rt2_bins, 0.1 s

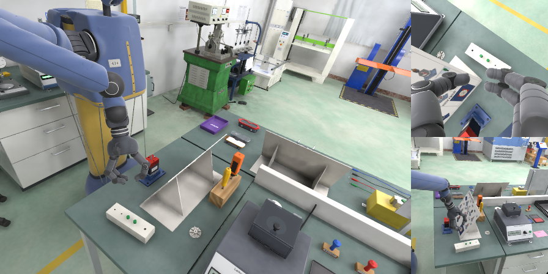R 734 -430 186, 42 -15 -89, -75 -62 -24, 28, tips 0 -30 159, 15 21 160, -15 20 160. Base. Camera 1222 -786 826, -40 72 -57, 81 57 15

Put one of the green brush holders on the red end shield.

0 127 122 112 124 125 133 218 128 130 128 128 128 128 128 128 128 128 128 128
